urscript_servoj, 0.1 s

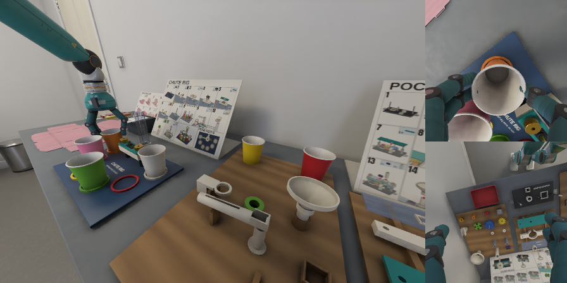R joints 99 103 -55 124 124 -106 -39, 285 -332 370, 0 0 -100, 0 100 0, 126, tips 0 -75 146, 12 74 147, -12 74 147. L joints 53 113 -89 82 -55 53 -61, 247 693 82, 2 -1 -100, 86 -50 2, 57, tips 0 42 146, 12 -33 147, -12 -33 147. Torso joints 481. Base. Head 46 24. Camera 172 66 270, 64 66 -41, 72 -70 0
servoj([1.7300, 1.8064, -0.9551, 2.1705, 2.1715, -1.8572, -0.6783]) # right
rq_move(0) # right
set_thumb([0.000, -0.075, 0.146]) # right
set_index([0.012, 0.074, 0.147]) # right
set_middle([-0.012, 0.074, 0.147]) # right
servoj([0.9221, 1.9691, -1.5547, 1.4228, -0.9613, 0.9312, -1.0607]) # left
rq_move(139) # left
set_thumb([0.000, 0.042, 0.146]) # left
set_index([0.012, -0.033, 0.147]) # left
set_middle([-0.012, -0.033, 0.147]) # left
set_torso([0.481])
set_base([0.000, 0.000, 0.0000])
set_head([0.8002, 0.4193])

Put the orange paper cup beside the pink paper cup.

servoj([0.9232, 1.9729, -1.5517, 1.4245, -0.9623, 0.9355, -1.0603]) # left
set_thumb([0.000, 0.043, 0.146]) # left
set_index([0.012, -0.034, 0.147]) # left
set_middle([-0.012, -0.034, 0.147]) # left
